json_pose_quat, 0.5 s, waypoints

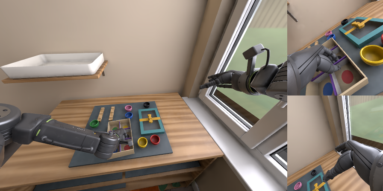R 427 -290 385, 64 49 -59, 61 -79 0, 81, tips 13 -10 103, 18 89 104, 3 90 105, -11 90 102, -24 88 86. L 442 53 43, 6 -20 -98, -100 -3 -6, 6, tips 13 -30 105, 20 -49 105, 5 -48 106, -9 -36 47, -18 -35 43. Base. Camera 140 -12 553, 81 -11 -58, -13 -99 0
{"right": {"position": [0.427, -0.290, 0.385], "rotation": [0.146, -0.843, -0.288, -0.430], "gripper": 0.081, "thumb": [0.013, -0.010, 0.103], "index": [0.018, 0.089, 0.104], "middle": [0.003, 0.090, 0.105], "ring": [-0.011, 0.090, 0.102], "little": [-0.024, 0.088, 0.086]}, "left": {"position": [0.442, 0.053, 0.043], "rotation": [0.051, 0.711, -0.695, 0.093], "gripper": 0.006, "thumb": [0.013, -0.030, 0.105], "index": [0.020, -0.049, 0.105], "middle": [0.005, -0.048, 0.106], "ring": [-0.009, -0.036, 0.047], "little": [-0.018, -0.035, 0.043]}, "base": [0.000, 0.000, 0.000]}

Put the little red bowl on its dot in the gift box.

{"right": {"rotation": [0.146, -0.842, -0.288, -0.431]}, "left": {"gripper": 0.019, "thumb": [0.013, -0.024, 0.105], "index": [0.020, -0.055, 0.105], "middle": [0.005, -0.056, 0.106], "ring": [-0.009, -0.035, 0.053], "little": [-0.018, -0.033, 0.048]}}
